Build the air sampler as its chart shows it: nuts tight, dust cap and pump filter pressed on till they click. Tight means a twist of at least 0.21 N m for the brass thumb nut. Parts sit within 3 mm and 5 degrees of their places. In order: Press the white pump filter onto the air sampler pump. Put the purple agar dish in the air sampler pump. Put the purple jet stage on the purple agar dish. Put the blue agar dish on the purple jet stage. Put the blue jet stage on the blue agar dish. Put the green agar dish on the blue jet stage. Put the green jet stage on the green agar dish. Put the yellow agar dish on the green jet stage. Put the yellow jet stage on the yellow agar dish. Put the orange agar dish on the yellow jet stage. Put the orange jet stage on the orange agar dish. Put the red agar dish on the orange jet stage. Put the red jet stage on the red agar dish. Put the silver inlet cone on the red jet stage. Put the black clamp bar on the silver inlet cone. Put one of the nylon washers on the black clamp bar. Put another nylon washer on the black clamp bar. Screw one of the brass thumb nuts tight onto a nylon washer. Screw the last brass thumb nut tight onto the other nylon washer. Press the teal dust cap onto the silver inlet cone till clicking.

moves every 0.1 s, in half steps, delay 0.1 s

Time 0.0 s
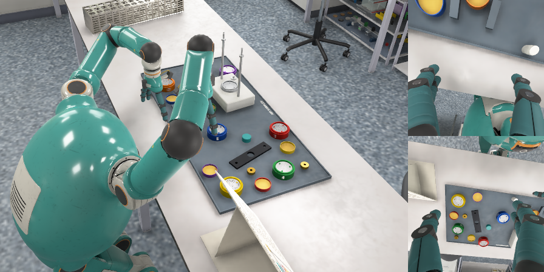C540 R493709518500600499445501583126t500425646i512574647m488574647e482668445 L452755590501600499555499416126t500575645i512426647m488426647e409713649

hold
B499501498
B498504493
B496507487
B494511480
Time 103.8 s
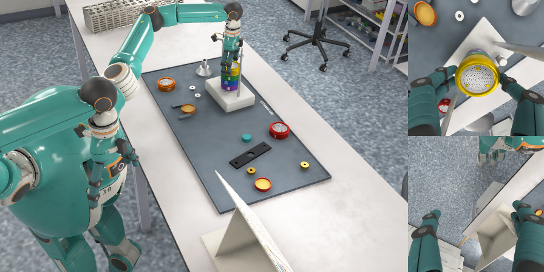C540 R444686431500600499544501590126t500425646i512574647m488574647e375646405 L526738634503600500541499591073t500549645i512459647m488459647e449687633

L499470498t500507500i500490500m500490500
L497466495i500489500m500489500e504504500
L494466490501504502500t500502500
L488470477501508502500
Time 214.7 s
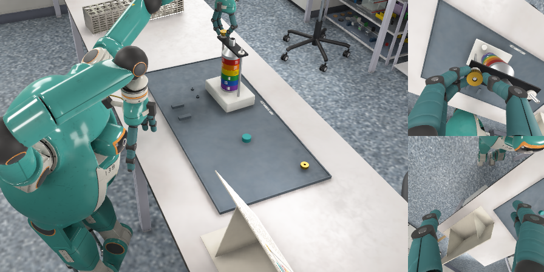C540 R456687461500600499521501598126t500425646i512574647m488574647e396646419 L519708650501600501554500416017t500517644i512483646m488483646e447674644

L498498501500616500500
L498498501500616500500
L498498501500618500500
L499498503500618500500e497496499
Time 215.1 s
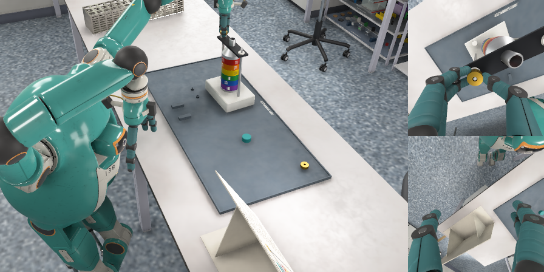C540 R456686461500600499521501598126t500425646i512574647m488574647e396646418 L518708650501600501470501405017t500518645i512483646m488483646e447675645

L499498503500616500500
L499498503500616500500
L499498503500610500500
L499498503500568500500
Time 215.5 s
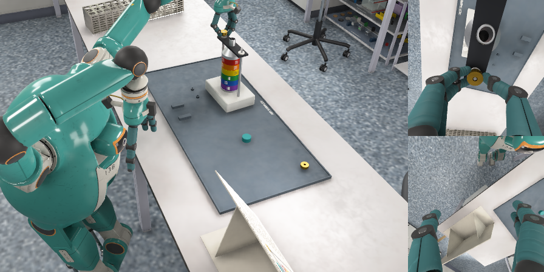C540 R456686461500600499521501598126t500425646i512574647m488574647e396646419 L518708650501600500408501462017t500518645i512483646m488484646e446675645

L500498500500524500500
L500498500
hold
Lt500482493i500514495m500514495
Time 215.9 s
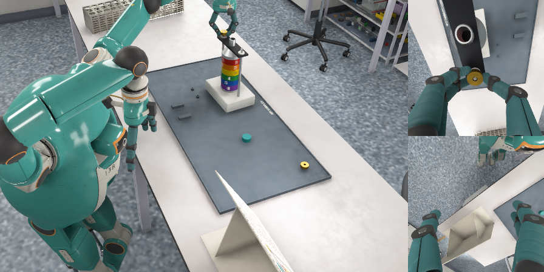C540 R456686461500600499521501598126t500425646i512574647m488574647e396646419 L518708650501600500402501481017t500518645i512483646m488484646e446675645

Lt500494498i500505499m500505499
L500498500502496499500t500501500i500499500m500499500
L500498500502490499500t500502500i500498500m500498500
L500500500500476500500t500503499i500497499m500497499
L500500500498440501500t500503500i500496500m500496500
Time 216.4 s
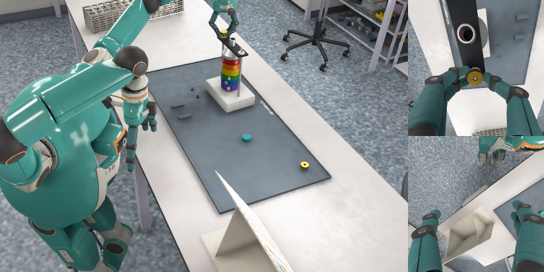C540 R456686461500600499521501598126t500425646i512574647m488574647e396646419 L518708650502600501404502472023t500521645i512481646m488481647e446675645

L502500499498402501500t500506500i500494500m500494500
L502500499500386500500
L502500499500384500500m500496500e498494497
L502500499500382500500
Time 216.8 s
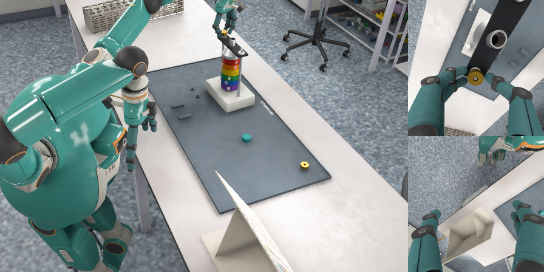C540 R456687461500600499521501598126t500425646i512574647m488574647e396646419 L518708650501600501453501412034t500526645i512475646m488476647e447674645

L503498501500382500500
L503500501500382500500
L501500502500382500500
L501500502500382500500
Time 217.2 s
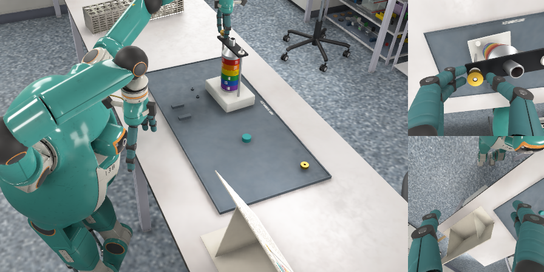C540 R456686461500600499521501598126t500425646i512574647m488574647e396646419 L519708650501600501539500408035t500527645i512475646m488475647e448674644

L501500502501382497500e497492499
L501500502502382499500
L501500502500384500500
L501502502500384500500
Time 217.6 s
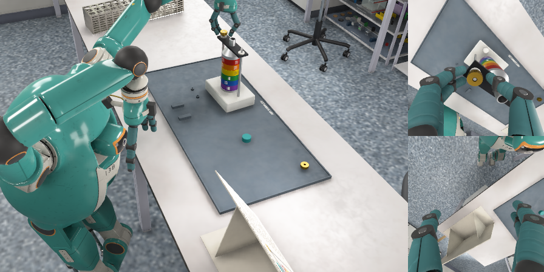C540 R456686461500600499521501598126t500425646i512574647m488574647e396646419 L519708651501600501596499473035t500527645i512475646m488475647e447673644

L499500503499382498500
L498500501499382498500
L498500501500384500500
L498500501500384500500e499494498
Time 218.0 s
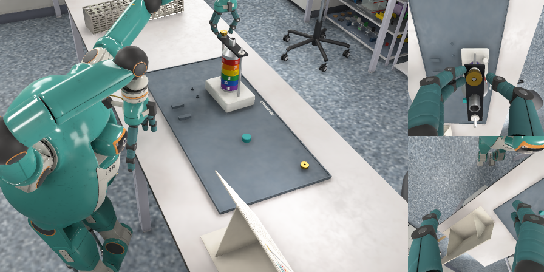C540 R456686461500600499521501598126t500425646i512574647m488574647e396646419 L519708651501600501582498557035t500527645i512475646m488475647e447674644

L498500501500382500500
L497498499499382498500
L496500500500382500500
L498500501500382500500
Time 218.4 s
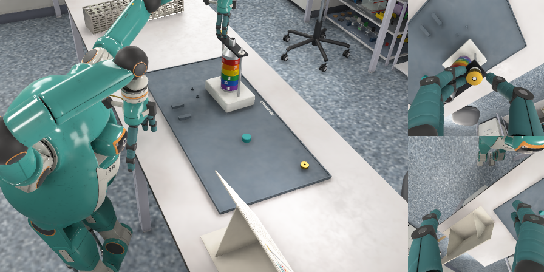C540 R456686461500600499521501598126t500425646i512574647m488574647e396646419 L518708651501600501507499600035t500527645i512475646m488475647e446673644

L499500498499382498500
L499500498499382498500e496494500
L497500499498382501500
L499498498500382500500
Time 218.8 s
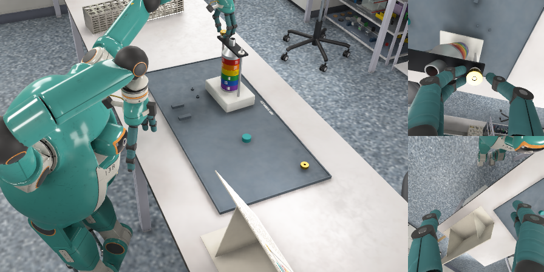C540 R456686461500600499521501598126t500425646i512574647m488574647e396645419 L518707651501600501427501568035t500527645i512475646m488475647e446673644

L499502498500390500500
L501500497499432498500
L500500500500476500500
hold
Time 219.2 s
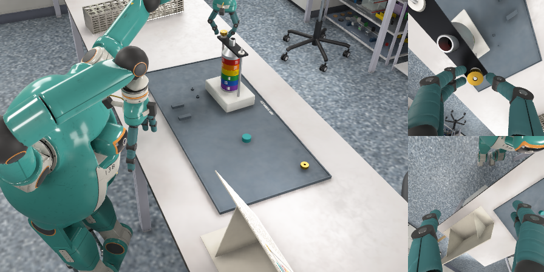C540 R456686461500600499521501598126t500425646i512574647m488574647e396645419 L518708650501600501402501522035t500527645i512475646m488475647e446673644

hold
Lt500497500i500504500m500504500
L499500498500504500500t500489500i500512500m500512500
L499500498500516500500
L500500500500534500500i500507500m500507500
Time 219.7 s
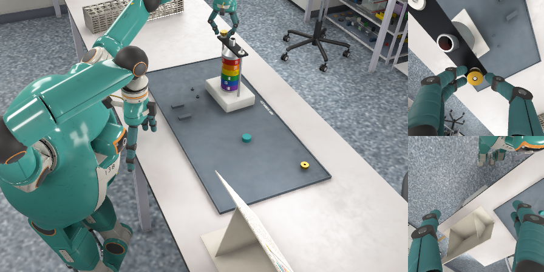C540 R456686461500600499521501598126t500425646i512574647m488574647e396645419 L518708650501600501403501525024t500521645i512481647m488480647e446673644

L501500502500568500500t500496498i500504498m500504498
L501500502500600500500t500486493i500511495m500511495
L501502502500614500500t500477488i500518492m500517492e499496498
L501500502500616500500
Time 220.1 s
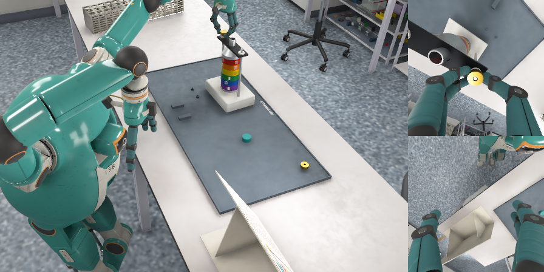C540 R456686461500600499521501598126t500425646i512574647m488574647e396646419 L518708651501600501432500574018t500518645i512483646m488483646e446673644

L501498502500618500500t500477489i500519492m500519492
L502498503501618502500
L504498502501616502500
L503498501500616500500
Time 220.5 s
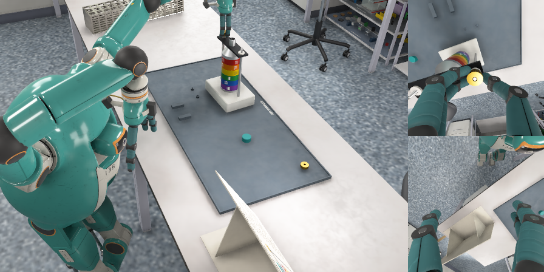C540 R456686461500600499521501598126t500425646i512574647m488574647e396646419 L518708651501600501514499599017t500518644i512483646m488483646e447673644

L503498501502618499500
L503498501502618499500e499496498
L503498501500616500500
L503498501500616500500
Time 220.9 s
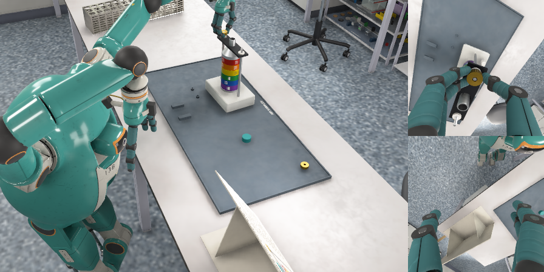C540 R456686461500600499521501598126t500425646i512574647m488574647e396646419 L519708651501600501586499552017t500517644i512483646m488483646e447673644

L502498499500616500500
L502498499502616499500
L502498499502616499500
L502498499500616500500e501496497
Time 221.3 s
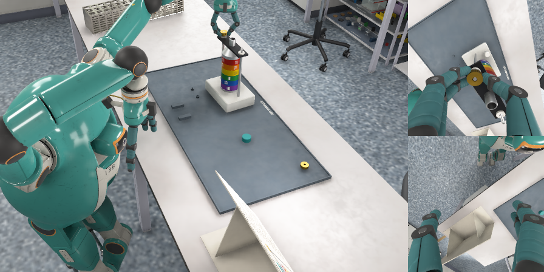C540 R456686461500600499521501598126t500425646i512574647m488574647e396646419 L519708650501600501594499467017t500518644i512483646m488483646e447674644

L502498499500618500500
L501498497500618500500
L499498498500616500500
L500498500500616500500
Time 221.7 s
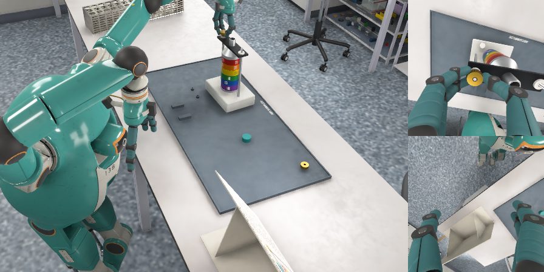C540 R456686461500600499521501598126t500425646i512574647m488574647e396646419 L519708650501600501535501406017t500518644i512483646m488483646e447674644

L500498500500618500500
L500498500500618500500e494496499
L498498501500618500500
L498498501500616500500
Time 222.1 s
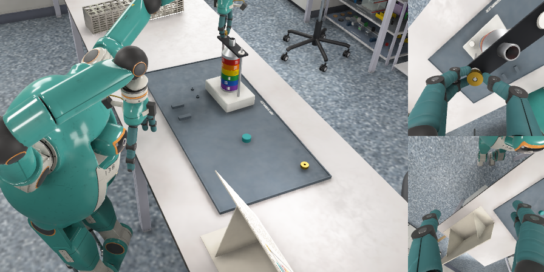C540 R456686461500600499521501598126t500425646i512574647m488574647e396646419 L518708650501600501449502414017t500518644i512484646m488483646e446674645

L498498501500616500500
L498498501500608500500
L500498500500568500500
L500498500501526502500
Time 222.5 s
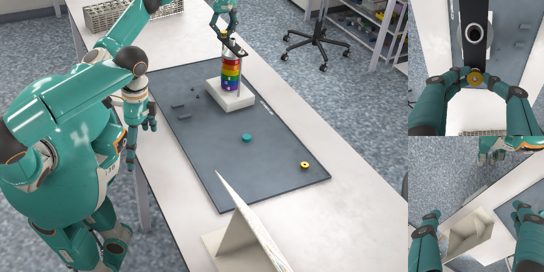C540 R456686461500600499521501598126t500425646i512574647m488574647e396646419 L518708650502600501403502477017t500518644i512483646m488483646e446675645

hold
hold
hold
hold
L500496500
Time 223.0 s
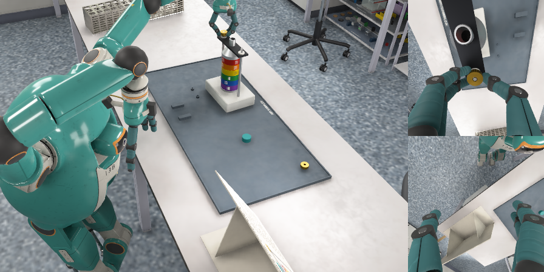C540 R456686461500600499521501598126t500425646i512574647m488574647e396646419 L518708650501600501402501482017t500518644i512483646m488483646e447675645

L500494500
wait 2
Lt500488496i500510497m500510497
L500496500500496500500t500499500i500501500m500501500
L500496500500490500500t500501500i500499500m500499500
L500496500500476500500t500502500i500497500m500497500
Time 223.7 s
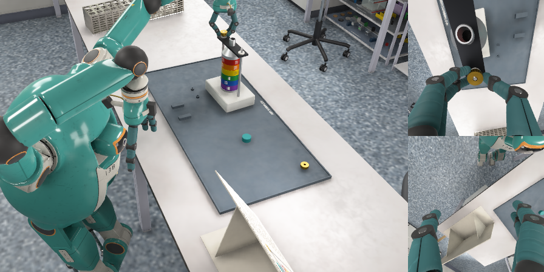C540 R456686461500600499521501598126t500425646i512574647m488574647e396646419 L518708650501600501402501478021t500520645i512482647m488482647e447675645

L501498497500438500500t500503499i500496499m500496499
L501500497500402500500t500505500i500493500m500494500
L502502499499386498500t500506500m500495500e502494499
L503500501499382498500t500504500
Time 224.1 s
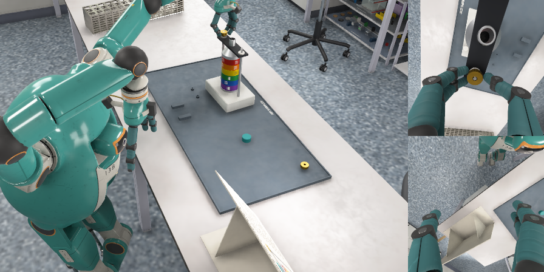C540 R456686461500600499521501598126t500425646i512574647m488574647e396646419 L518708650501600501435502424031t500524645i512477646m488477646e447674645

L502500499500384500500t500502500m500498500
L502502499500384500500
L503500501500382500500
L502498503499382498500e499496498
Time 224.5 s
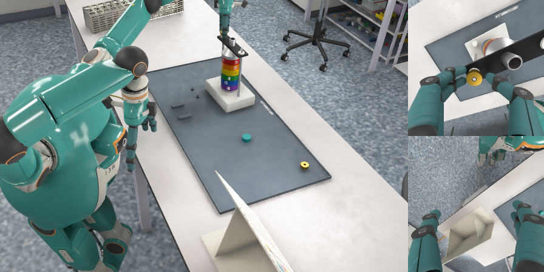C540 R456687461500600499521501598126t500425646i512574647m488574647e396646419 L519708650501600501517501402034t500526645i512475647m488475646e448674644

L501500502499382498500
L501500502500382500500
L501500502500382500500
L501500502500382500500e501494497
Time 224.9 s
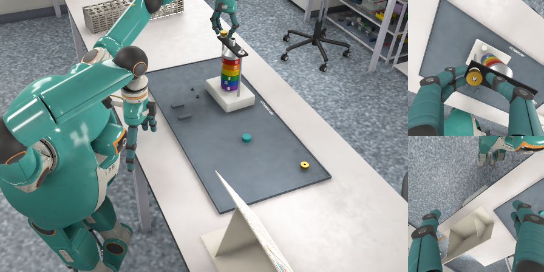C540 R456686461500600499521501598126t500425646i512574647m488574647e396646419 L519707650501600501588499452034t500526645i512475647m488475646e448674644

L499500503500384500500
L498498501499384498500
L498500501500382500500
L499500503500382500500
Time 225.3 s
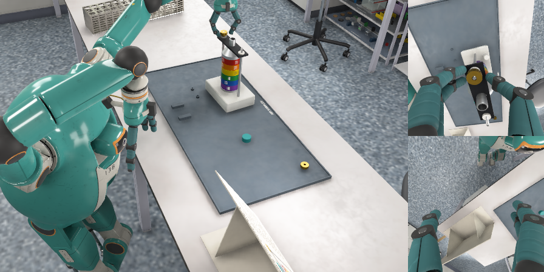C540 R456686461500600499521501598126t500425646i512574647m488574647e396646419 L519707651501600501593498538034t500526645i512475647m488475646e447673644

L499500503500384500500
L497500502500382500500e494494499
L497500499500382500500
L497500499499382498500
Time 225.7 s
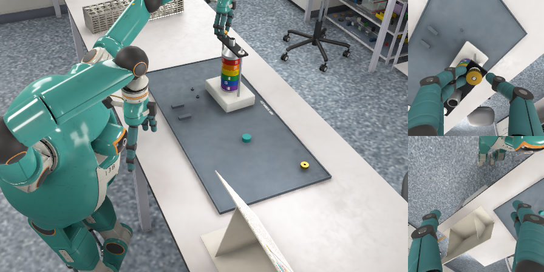C540 R456687461500600499521501598126t500425646i512574647m488574647e396646419 L519707651501600501529499596034t500526645i512475647m488475646e447673644

L497500499499382498500
L497500499500382500500
L497500499500382500500
L499500498500382500500e499494498
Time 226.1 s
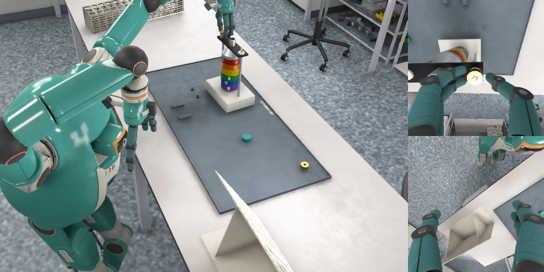C540 R456686461500600499521501598126t500425646i512574647m488574647e396646419 L518708651501600501444500583034t500526645i512475647m488475646e446673644

L499500498499384498500
L501500497499392498500
L499502498498432501500
L500500500500476500500
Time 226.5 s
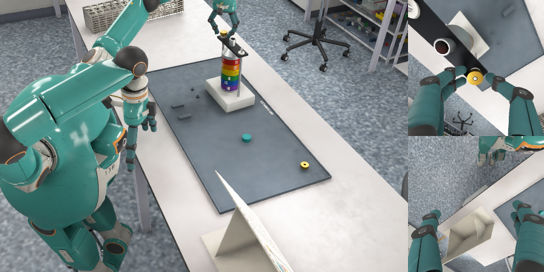C540 R456686461500600499521501598126t500425646i512574647m488574647e396646419 L518708650501600501403501524034t500526645i512475647m488475646e446673644

L500498500500496500500
hold
L500500500
hold
hold
